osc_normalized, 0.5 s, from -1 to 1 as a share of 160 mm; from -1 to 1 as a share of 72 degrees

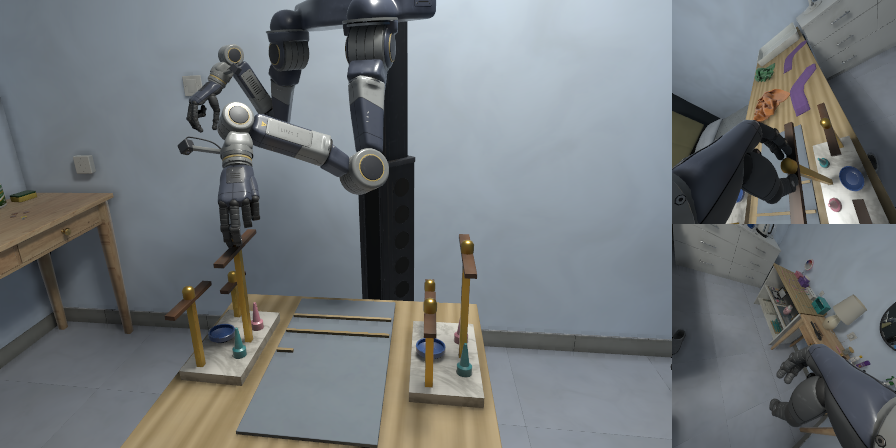R 331 -330 394, 0 0 -100, 100 0 0, 30, tips 15 24 125, 24 70 126, 7 69 125, -10 40 66, -21 39 59. L 506 316 264, 0 0 -100, -44 -90 0, 29, tips 15 -25 124, 24 -68 125, 7 -69 126, -10 -40 66, -21 -39 60. Base. Camera 803 1185 605, -49 -80 -34, -84 54 -5

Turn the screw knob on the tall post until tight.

[0.000, 0.000, 0.000, 0.000, 0.000, 0.000, 0.37, 0.000, 0.000, 0.000, 0.000, 0.000, 0.000, 0.000, 0.000, 0.000, 0.000, 0.000, 0.000, 0.000, 0.000, 0.000, 0.000, 0.000, -0.002, 0.000, 0.000, 0.000, 0.58, 0.000, -0.020, 0.000, 0.000, 0.029, 0.000, 0.000, 0.040, -0.006, 0.000, 0.000, 0.000, 0.000, 0.000, 0.000, 0.000, 0.000, 0.000]
